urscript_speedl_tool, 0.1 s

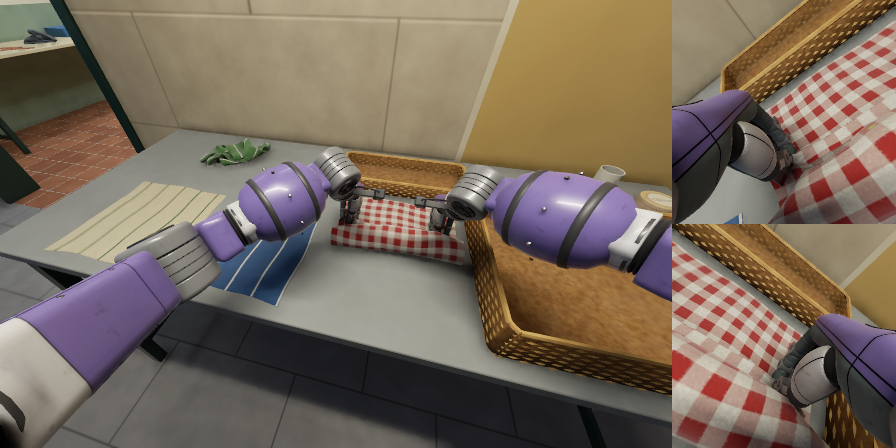R 242 445 448, 1 100 0, 25 0 97, 0, tips 17 45 122, 22 56 126, 6 52 125, -13 48 122. L 42 444 499, 1 100 0, -25 0 -97, 0, tips 16 -50 121, 23 -58 126, 6 -55 125, -12 -51 122. Base. Head 14 43. Camera 471, 0 68 73, 100 0 0

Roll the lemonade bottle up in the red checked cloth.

speedl(in_tool([0.000, 0.010, 0.016, 0.00, 0.00, 0.00]), a=5) # right
rq_move(255) # right
set_thumb([-0.009, -0.051, 0.042]) # right
set_index([0.002, 0.044, 0.025]) # right
set_middle([-0.001, 0.027, 0.010]) # right
set_ring([0.000, 0.025, 0.000]) # right
speedl(in_tool([-0.001, -0.009, 0.015, 0.00, 0.00, 0.00]), a=5) # left
rq_move(255) # left
set_thumb([-0.010, 0.046, 0.044]) # left
set_index([0.002, -0.033, 0.017]) # left
set_middle([-0.003, -0.027, 0.013]) # left
set_ring([0.000, 0.000, 0.000]) # left
set_base([0.000, 0.000, 0.00])
set_head([0.00, 0.00])
